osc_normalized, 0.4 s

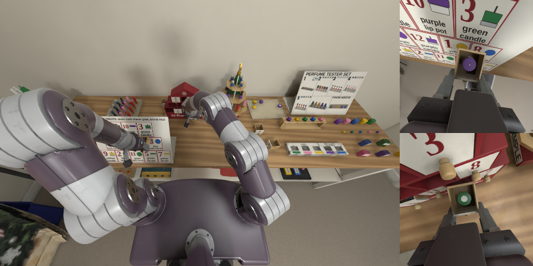R 588 42 92, 39 -5 -92, -14 -99 0, 52. L 308 292 192, 25 -1 -97, 0 -100 1, 52. Base. Head 0 57. Camera 13 1 788, 54 0 -84, 0 -100 0

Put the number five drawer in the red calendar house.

[0.015, 0.017, -0.020, -0.001, 0.016, 0.027, 0.11, 0.000, 0.000, 0.000, 0.000, 0.000, 0.000, 0.12, 0.000, 0.000, 0.000, 0.000, 0.000]
